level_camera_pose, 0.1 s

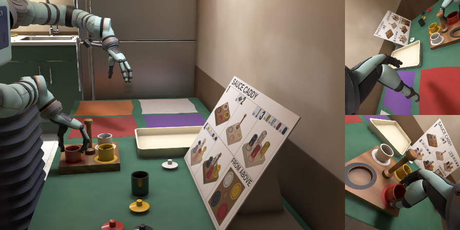R -284 420 1024, 1 100 -4, 100 0 3, 45, tips 13 7 105, 18 64 105, 4 65 106. L -198 282 1380, 0 100 0, -75 0 66, 81, tips 13 10 103, 18 -89 104, 3 -89 105. Base. Camera 483, 0 29 96, 100 -1 0
R429605506501600496600500503045t500500500i500500500m500500500 L451570595500600500425500566081t500500500i500500500m500500500 B500500500

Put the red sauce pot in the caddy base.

R429600506501600496600499503056t500495500i500508500m500508500 L450570595
